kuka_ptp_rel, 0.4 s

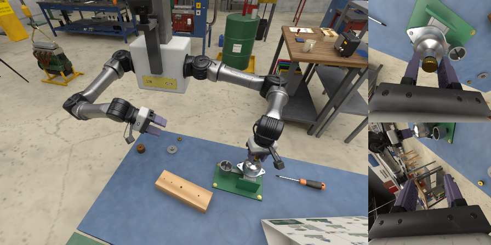R joints 76 16 -68 99 -79 53 65, 465 137 293, -14 86 -49, 8 -49 -87, 52. L joints 69 79 -64 97 -93 96 32, 455 537 193, 0 0 -100, 26 -96 0, 36. Torso joints 350. Base. Camera 921 356 787, -70 -18 -69, -23 97 -2

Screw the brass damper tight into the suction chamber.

L: PTP_REL {A1 -1.64, A2 0.00, A3 1.78, A4 0.71, A5 -0.61, A6 0.30, A7 51.21}
